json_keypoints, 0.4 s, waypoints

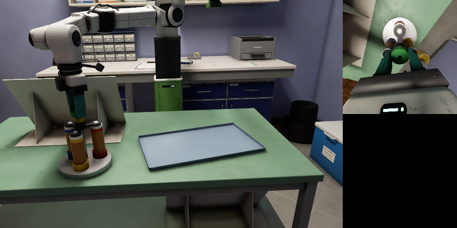R 890 -337 197, 0 0 -100, 79 61 0, 45. Base. Camera 1651 -84 470, -93 5 -36, 7 100 -2
{"arm": {"points": [890.4, -337.0, 316.6, 864.7, -356.5, 196.5, 916.1, -316.9, 196.7]}, "base": [0.0, 0.0, 0.000]}

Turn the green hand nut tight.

{"arm": {"points": [890.4, -336.9, 316.2, 864.1, -329.9, 196.2, 917.1, -343.6, 196.3]}}
